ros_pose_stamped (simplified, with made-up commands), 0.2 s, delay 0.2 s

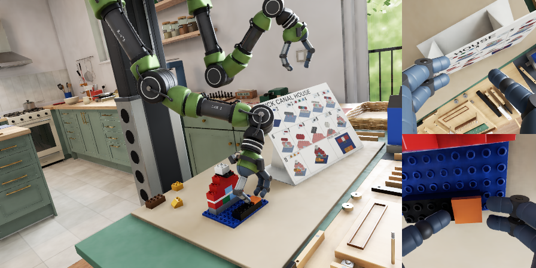R 487 -115 41, 0 -4 -100, 6 100 -4, 37, tips 0 -28 128, 12 26 131, -12 26 131. L 438 320 376, 0 0 -100, 69 72 0, 46, tips 0 32 146, 12 -30 146, -12 -31 147. Base. Camera 968 -732 467, -71 66 -25, 71 69 -17
right_pose: {position: {x: 0.4872, y: -0.1154, z: 0.0407}, orientation: {x: 0.031, y: 0.999, z: -0.018, w: 0.001}}
right_gripper: {position: 0.0374}
right_thumb: {thumb_x: 0.0000, thumb_y: -0.0283, thumb_z: 0.1285}
right_index: {index_x: 0.0115, index_y: 0.0262, index_z: 0.1306}
right_middle: {middle_x: -0.0115, middle_y: 0.0262, middle_z: 0.1306}
left_pose: {position: {x: 0.4385, y: 0.3204, z: 0.3759}, orientation: {x: -0.374, y: -0.927, z: 0.001, w: 0.001}}
left_gripper: {position: 0.0455}
left_thumb: {thumb_x: 0.0000, thumb_y: 0.0320, thumb_z: 0.1457}
left_index: {index_x: 0.0115, index_y: -0.0304, index_z: 0.1463}
left_middle: {middle_x: -0.0115, middle_y: -0.0308, middle_z: 0.1467}
base: {forward: 0.0000, left: 0.0000, turn_left: 0.000}

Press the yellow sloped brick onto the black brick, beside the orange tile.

right_pose: {position: {x: 0.4879, y: -0.1168, z: 0.0685}, orientation: {x: 0.031, y: 0.999, z: -0.016, w: 0.000}}
right_gripper: {position: 0.0383}
right_thumb: {thumb_x: 0.0000, thumb_y: -0.0285, thumb_z: 0.1301}
right_index: {index_x: 0.0115, index_y: 0.0258, index_z: 0.1304}
right_middle: {middle_x: -0.0115, middle_y: 0.0258, middle_z: 0.1305}
left_pose: {position: {x: 0.4391, y: 0.3199, z: 0.3757}, orientation: {x: -0.374, y: -0.927, z: 0.000, w: 0.001}}
left_middle: {middle_x: -0.0115, middle_y: -0.0311, middle_z: 0.1466}
